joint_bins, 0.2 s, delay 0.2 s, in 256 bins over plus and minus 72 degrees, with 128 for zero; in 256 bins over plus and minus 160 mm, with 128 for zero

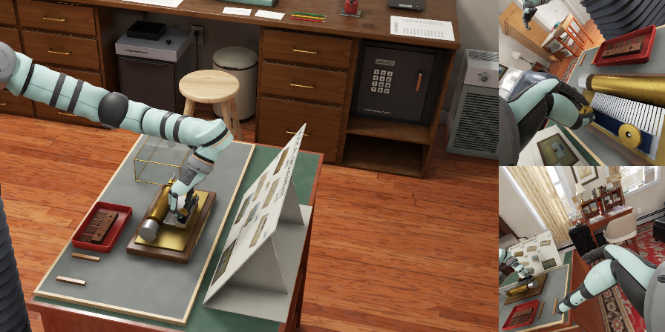R joints 18 71 -14 132 -109 38 -115, 412 -136 1079, -5 91 -41, 99 0 -10, 81, tips 13 -10 103, 18 89 104, 3 90 105. L joints 48 47 -12 52 129 -129 -51, 517 398 899, 1 -1 -100, 12 99 0, 15, tips 16 -25 104, 17 -53 105, 3 -53 105. Torso joints 275. Base. Camera 1328 -486 1894, -46 67 -58, 81 59 4

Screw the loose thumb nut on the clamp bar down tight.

128 128 128 128 128 128 128 255 128 128 128 128 128 128 128 128 128 128 128 128 128 128 128 128 55 132 135 130 128 122 129 128 124 129 128 128 128 128
